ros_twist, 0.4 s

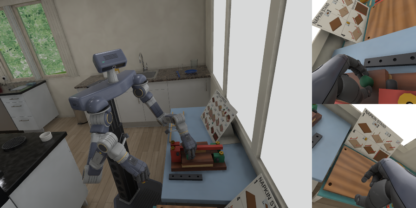R 414 -359 242, 0 0 -100, 99 17 0, 18, tips 15 24 125, 16 69 125, 7 44 74, -10 40 66, -22 39 59. L 505 5 94, 0 0 -100, -80 60 0, 21, tips 16 -33 124, 23 -70 126, 6 -69 125, -10 -40 63, -21 -39 57. Base. Camera 820 -789 887, -48 76 -43, 87 47 -13

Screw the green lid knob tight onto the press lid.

right_twist: {linear: {x: 0.001, y: 0.001, z: 0.000}, angular: {x: 0.00, y: 0.00, z: 0.00}}
right_gripper: {position: 0.018}
right_thumb: {thumb_x: 0.000, thumb_y: 0.000, thumb_z: 0.000}
right_index: {index_x: 0.000, index_y: 0.000, index_z: 0.000}
right_middle: {middle_x: 0.000, middle_y: 0.000, middle_z: 0.000}
right_ring: {ring_x: 0.000, ring_y: 0.000, ring_z: 0.000}
right_little: {little_x: 0.000, little_y: 0.000, little_z: 0.000}
left_twist: {linear: {x: 0.004, y: 0.001, z: -0.001}, angular: {x: 0.02, y: 0.01, z: -2.09}}
left_gripper: {position: 0.003}
left_thumb: {thumb_x: -0.003, thumb_y: -0.008, thumb_z: -0.001}
left_index: {index_x: 0.002, index_y: 0.007, index_z: -0.003}
left_middle: {middle_x: -0.001, middle_y: 0.007, middle_z: -0.003}
left_ring: {ring_x: 0.000, ring_y: 0.002, ring_z: -0.012}
left_little: {little_x: -0.001, little_y: 0.000, little_z: -0.004}
cmd_vel: {linear: {x: 0.000, y: 0.000}, angular: {z: 0.000}}
